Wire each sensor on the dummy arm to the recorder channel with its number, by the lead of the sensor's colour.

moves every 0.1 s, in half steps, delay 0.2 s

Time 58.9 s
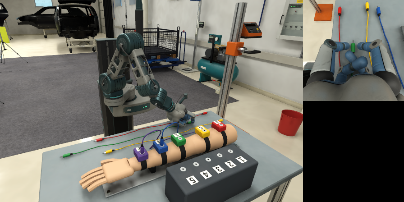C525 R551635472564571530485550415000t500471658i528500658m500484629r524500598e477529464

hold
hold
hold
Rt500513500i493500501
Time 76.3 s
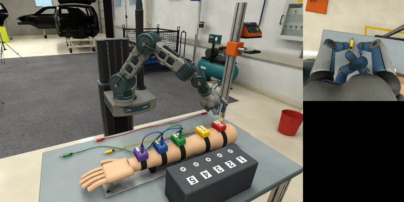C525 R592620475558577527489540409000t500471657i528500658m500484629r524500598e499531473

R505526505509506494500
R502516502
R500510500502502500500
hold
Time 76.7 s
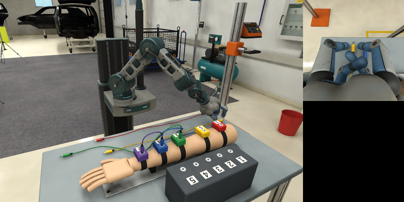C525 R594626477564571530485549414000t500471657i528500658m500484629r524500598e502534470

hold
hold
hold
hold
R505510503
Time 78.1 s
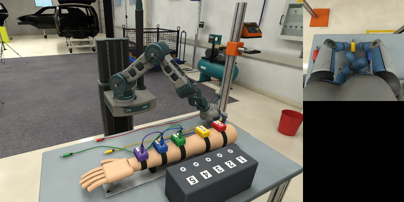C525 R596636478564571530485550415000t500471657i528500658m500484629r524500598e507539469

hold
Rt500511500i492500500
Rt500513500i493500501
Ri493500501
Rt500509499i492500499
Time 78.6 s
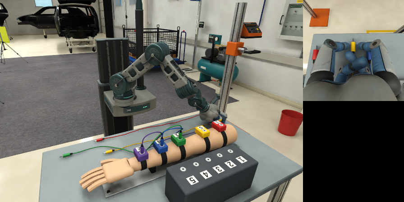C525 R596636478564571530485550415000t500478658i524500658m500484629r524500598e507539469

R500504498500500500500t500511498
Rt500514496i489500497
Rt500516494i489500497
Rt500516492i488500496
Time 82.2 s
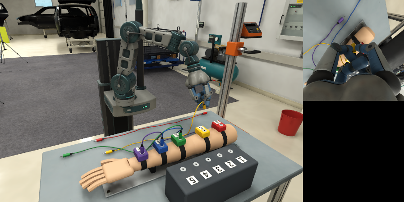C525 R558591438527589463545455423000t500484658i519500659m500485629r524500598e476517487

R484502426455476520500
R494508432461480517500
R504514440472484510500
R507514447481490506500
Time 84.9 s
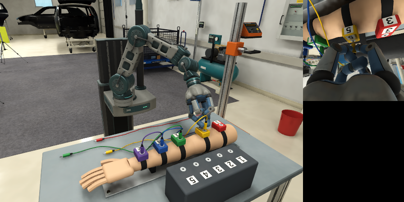C525 R555597411520571432573443463000t500484658i519500659m500485629r524500598e486521483

hold
R500504502500506500500
R500506502500510500500
R502508498500496500500
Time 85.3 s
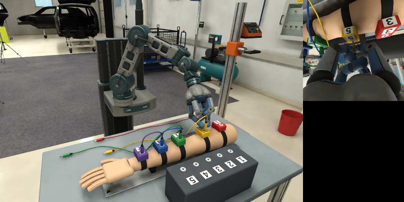C525 R555597411520571432573443462000t500484658i519500659m500485629r524500598e487521483

R499508494500482500500
R497506497500488500500
R500506500500504500500
hold
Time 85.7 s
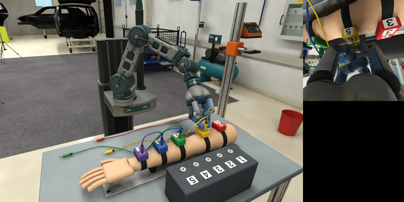C525 R555597411523571433574443466000t500485658i519500659m500485629r524500598e485521483

hold
R500504498500502500500
hold
hold
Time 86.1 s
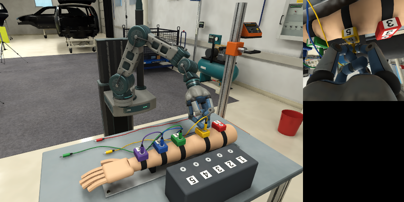C525 R555598411521570432573443463000t500485658i519500659m500485629r524500598e486521483

Rt500489498i508500500
Rt500490498
Rt500490497i507500499
Rt500490500i505500500
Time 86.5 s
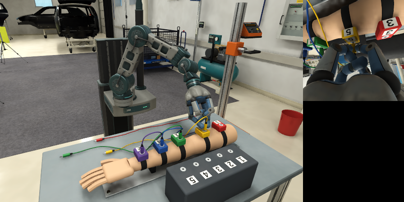C525 R555598411521570432573443463000t500481657i520500659m500484629r524500598e487521483

Rt500497501i500500499
Rt500501502
Rt500504501i498500499
Rt500504501
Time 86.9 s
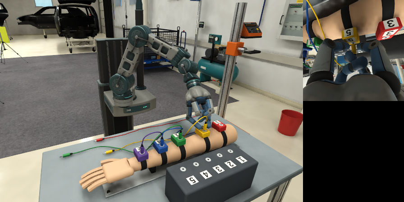C525 R555598411521570432573443463000t500471656i526500658m500484629r524500598e487521483

hold
hold
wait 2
R502492500499500506500
R503482497498500511500
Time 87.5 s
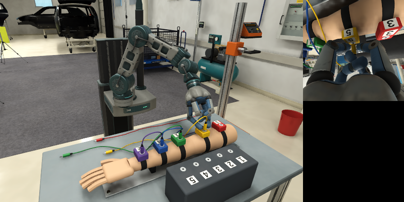C525 R555598411521570432573443463000t500476657i525500658m500484629r524500598e487521483

R505478497499500513500
R503480497499500513500
R504484499498500509500
R502490500497500507500
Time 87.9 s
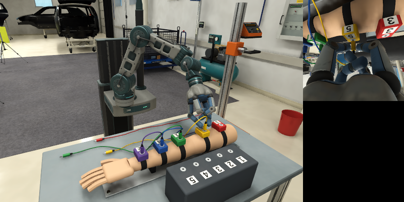C525 R556595410516571432577448463000t500476657i525500658m500484629r524500598e490522483

hold
hold
hold
Rt500512500i493500500
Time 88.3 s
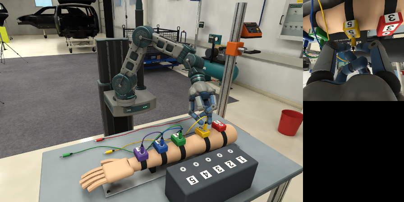C525 R556593410513571431579451464000t500476657i525500658m500484629r524500598e491522484

hold
Rt500513499i493500500
Rt500510498i492500500
Ri491500499
Rt500508497i492500499
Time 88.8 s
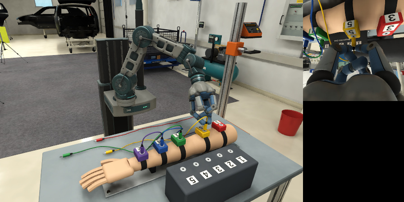C525 R556593410513571431579451464000t500484659i518500658m500485630r524500598e491522484

Ri491500498
Rt500513494i490500497
Rt500519490
Rt500524487
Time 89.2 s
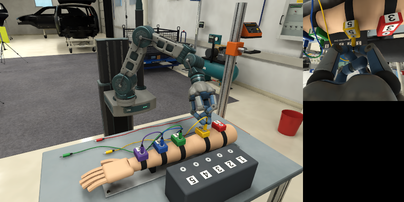C525 R556593410513571431579451464000t500484660i515500659m500486631r524500598e491522484

Rt500525486
Rt500526484
Rt500527483
R500502498
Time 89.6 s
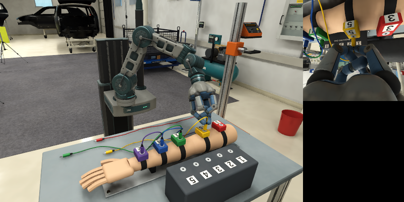C525 R556593410513571431579451464000t500487659i515500660m500487631r524500598e491522484

R500506498
R500512498
R500518498
R500526500t500506497
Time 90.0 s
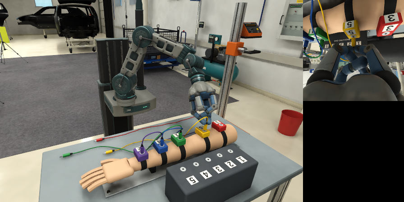C525 R556593410513571431579450464000t500487659i515500660m500487631r524500598e491522484

R500532500t500510496
R502536498t500514494
R501536496t500519491
R501542496t500522489
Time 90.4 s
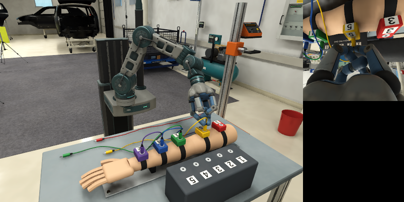C525 R556595411513570430579449464000t500487659i514500660m500487630r524500598e492522484

R503546495t500523488
R503548495
R503550493
hold
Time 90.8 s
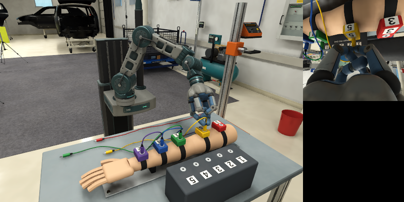C525 R556595411514569429578448465000t500488659i514500659m500488631r524500598e492522484

R505550493
R505544493
R505532493
R505518493
R503506493
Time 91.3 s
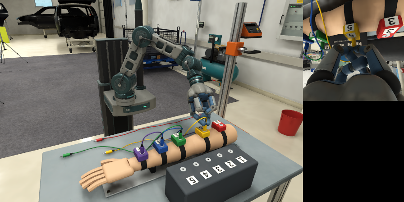C525 R556595411514569429578448464000t500488659i514500659m500488631r524500598e492522484

R503498493
R503492495t500507495
R503492497t500511492
R502494498t500515490
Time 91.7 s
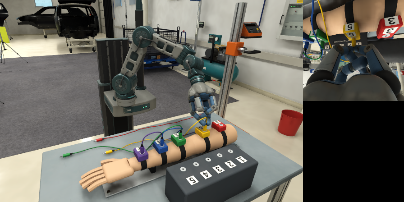C525 R556594411513571431579451464000t500488659i515500660m500488631r524500598e491522484

Rt500521486
Rt500523486
Rt500512495
Rt500497498i507500500
Rt500489499
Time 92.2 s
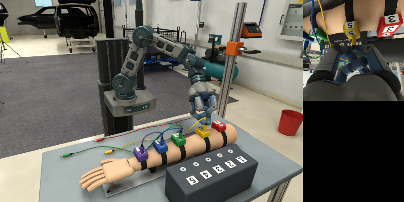C525 R556594410513571431579451464000t500487658i516500660m500487630r524500598e491522484

Rt500489499i507500500
Rt500489500i507500499
Ri507500499
Ri507500499
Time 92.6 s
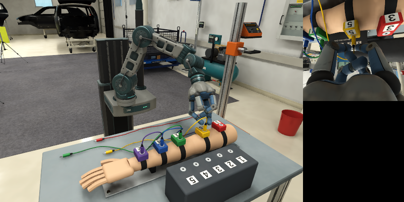C525 R556593410513571431579451464000t500475657i523500660m500484629r524500598e491522484

R500500500i504500498
hold
hold
hold
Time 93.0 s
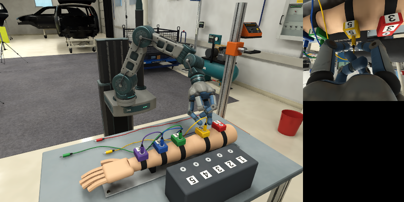C525 R556593410513571431579451464000t500472657i528500658m500484629r524500598e491522484

R500492508
R498484521
R498478539505504497500
R501474553511508494500
R506478564522516489500
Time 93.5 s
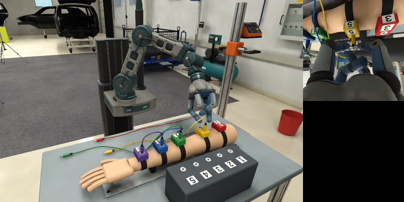C525 R556590415513572432578450463000t500472657i528500658m500484629r524500598e490521486

R507484572532522485500
R513494579539526481500
R516500586543530481500
R520510594544530478500
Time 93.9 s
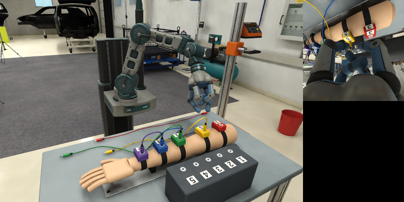C525 R557587430513583445567452443000t500472657i529500658m500484629r524500598e487519489

R523518597544530478500
R523524597546530478500
R525530599546530478500
R525538599546530478500
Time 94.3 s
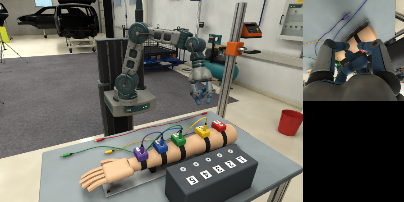C525 R562591450517594470545465418000t500472657i529500658m500484629r524500598e484518489

R525542599546530478500
R525548597546530478500
R526552595546528478500
R523556589548528475500
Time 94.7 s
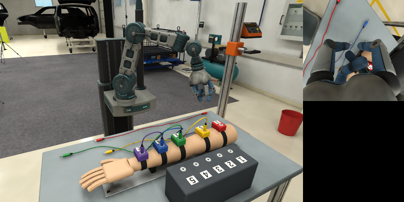C525 R568599471528596494521488403000t500472657i529500658m500484629r524500598e481518488

R523558581548530475500
R519560572548530475500
R518562564546528478500
R513556550542526479500e517520484
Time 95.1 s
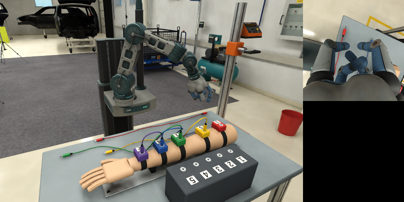C525 R574611489545588516500517402000t500472657i529500658m500484629r524500598e482519486

R510550537537524482500e519522484
R505544523530520485500e521522485
R504540518524516487500
R502534510516510490500
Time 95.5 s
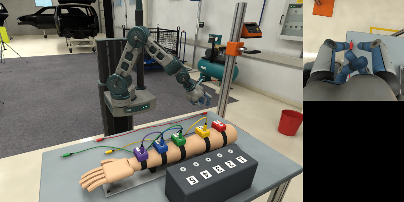C525 R576621497559576528488542410000t500472657i529500658m500484629r524500598e487523483

R501526504509506494500
R500518502
R500510502
hold
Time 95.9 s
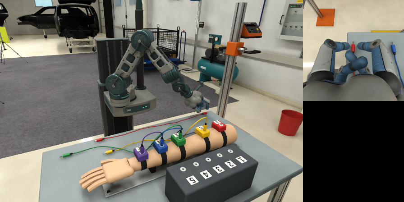C525 R577627499564571530485550415000t500472657i529500658m500484629r524500598e490526482

hold
R500500500
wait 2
R504510501
R509522502
R511530504500502500500
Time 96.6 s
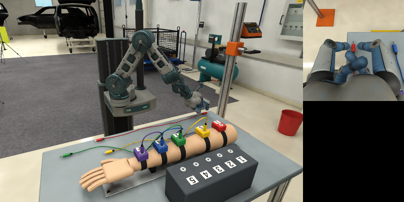C525 R577627499564571530485550415000t500472657i529500658m500484629r524500598e491527481

R507532503
R502528502
R500522500
R500514500
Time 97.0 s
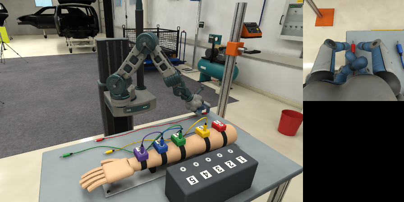C525 R579634500564571530485550415000t500472657i529500658m500484629r524500598e497530481

R500508500
hold
hold
R500500500
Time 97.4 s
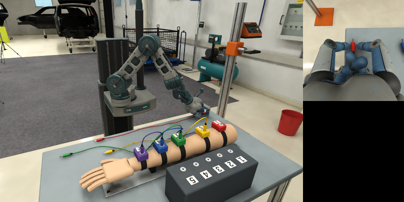C525 R579636500564571530485550415000t500472657i529500658m500484629r524500598e498531481

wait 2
Rt500512500i493500501
hold
Rt500511500i493500501
Rt500509499i491500499
Rt500512497
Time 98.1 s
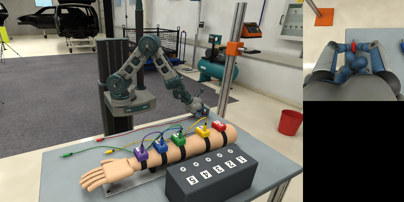C525 R579636500564570530485550415000t500480659i522500659m500484629r524500598e498531481

Rt500515496i491500498
Rt500516494i488500496
Rt500517492i487500496
Rt500517489i485500494
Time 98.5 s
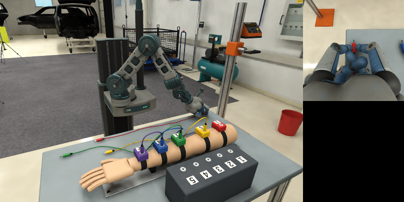C525 R579635500564570531485551415000t500483660i520500659m500485630r524500598e498531481

Rt500515490i483500492
Rt500512491i484500492
Rt500512490
hold
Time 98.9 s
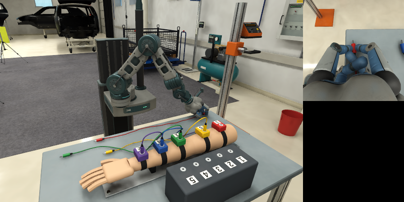C525 R579635500565570530485550415000t500484657i519500659m500485629r524500598e498531481

Rt500513492i484500492
R498502500t500514494
R500500500
R500500502
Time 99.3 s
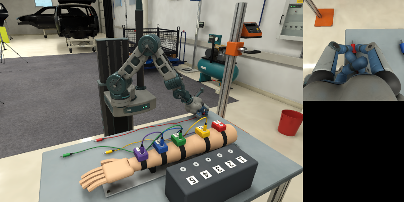C525 R579635500564570530485550415000t500484656i519500659m500484628r524500597e498531481

hold
R500500500
R500498500
R500494500
R498486498
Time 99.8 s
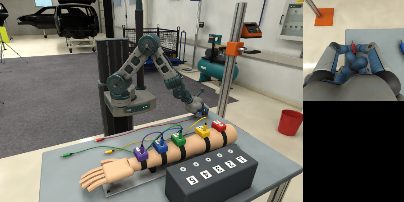C525 R579635500564571530485550415000t500484656i519500659m500484628r524500597e498531481

R497476497498498500500
R494464493495496503500
R494450489487492507500
R492440481477488509500
